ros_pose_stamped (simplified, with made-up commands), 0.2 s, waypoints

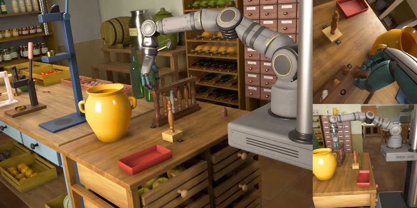R 576 115 175, 4 -39 -92, -6 92 -39, 21, tips 14 22 104, 18 55 105, 3 56 105. Base. Camera -444 978 506, 73 -62 -30, -66 -74 -10
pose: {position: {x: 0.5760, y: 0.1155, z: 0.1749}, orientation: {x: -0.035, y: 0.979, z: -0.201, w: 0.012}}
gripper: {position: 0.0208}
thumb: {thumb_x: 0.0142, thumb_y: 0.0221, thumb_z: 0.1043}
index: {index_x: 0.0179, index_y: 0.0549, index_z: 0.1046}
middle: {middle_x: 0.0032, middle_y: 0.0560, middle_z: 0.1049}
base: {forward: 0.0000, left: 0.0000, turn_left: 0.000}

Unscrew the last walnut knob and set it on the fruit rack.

pose: {position: {x: 0.5768, y: 0.1141, z: 0.1750}, orientation: {x: -0.525, y: 0.827, z: -0.168, w: 0.109}}
gripper: {position: 0.0059}
thumb: {thumb_x: 0.0113, thumb_y: 0.0395, thumb_z: 0.0982}
index: {index_x: 0.0167, index_y: 0.0432, index_z: 0.1007}
middle: {middle_x: 0.0034, middle_y: 0.0511, middle_z: 0.1035}
base: {forward: 0.0004, left: 0.0001, turn_left: 0.001}
